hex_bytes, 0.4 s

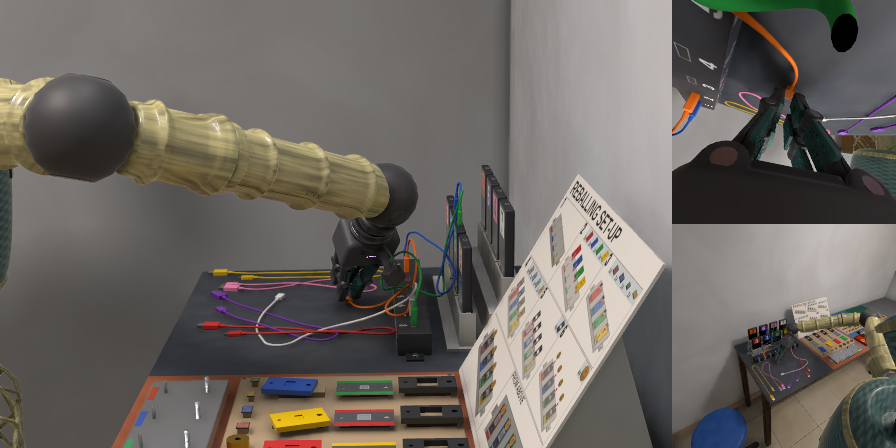R 4 483 1637, -24 71 66, -94 0 -35, 11. Base. Camera 521, -1 23 97, 100 3 0

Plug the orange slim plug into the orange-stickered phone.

8357FA82F800800800E93800800800
